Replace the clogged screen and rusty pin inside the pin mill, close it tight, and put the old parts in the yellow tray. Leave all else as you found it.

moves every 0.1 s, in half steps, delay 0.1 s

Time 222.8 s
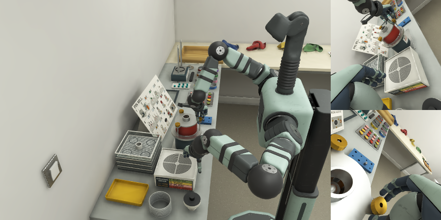C533 R539728568500600501552499585035t513515604i520564605m505563605r492534555e558625558 L522707461500600500532501405081t513511603i518411604m503410605r489410602e563647380

hold
R502498500500498500500t500504500i500496500m500495500
Rt500504500i500496500m500495500
R502500502500498500500t500499500i500496500m500495500
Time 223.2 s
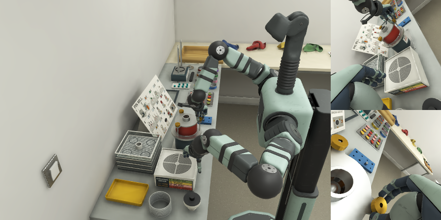C533 R539728568500600500551500586025t513520604i520558605m505557605r492534555e558625557 L522707461500600500532500405081t513511603i518411604m503410605r489410602e563647380

R504500504500498500500i500496500m500495500
R504500504500494500500t500501500i499500500m501500500
R502500502500486500500t501508499i499498500m500498499r500500499
R502500500500470500500t501514497i499496499m500496498r500500497
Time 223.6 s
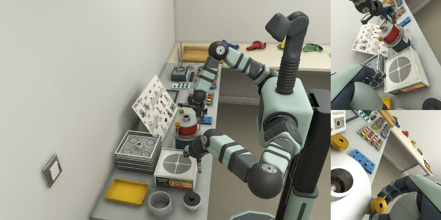C533 R539728568500600500548500588023t513519605i520555605m505554605r492534555e559625557 L522707461500600500532500405081t513511603i518411604m503410605r489410602e563647380

R502500502500436500500t501509498i500497499m500496498
R502500504500404500500t500510498i499495499m500495498
R501498506500386500500t500511497i499494498r500500498
R500500504498384500500t500513497m500494498r500500498e523474524
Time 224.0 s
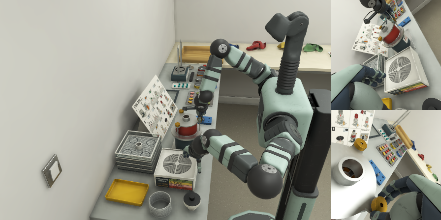C533 R539728568500600500487500599020t513522604i519555605m505553605r492534552e562619555 L522707461500600501532501405081t513511603i518411604m503410605r489410602e563647380

R500500504498388500500t500514496i499494498r500500498
R500500502498392500500t500517495i499493498m500493497r500500498
R502500502500406500500t501518494i499491497r500500498
R502502502500422500500r500500498e551508617
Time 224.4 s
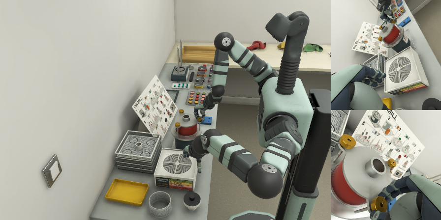C533 R539728568501600500427501569019t513523604i519555605m505553605r492534550e569616569 L522707461500600500532500405081t513511603i518411604m503410605r489410602e563647380

R502502500500432500500m499492497r500501498
R502502500500434500500t500517495
R502502500498434500500
R502502500498434500500
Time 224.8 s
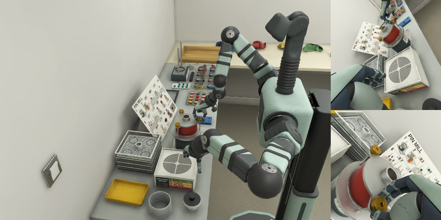C533 R539727568500600500404500527019t513523604i520555605m504553605r492535548e585621596 L522707461500600500532500405081t513511603i518411604m503410605r489410602e563647380

R502502498500432500500r499501499
R502502498500422498500
R502502496500408498500e564548550
R504502498498394498500
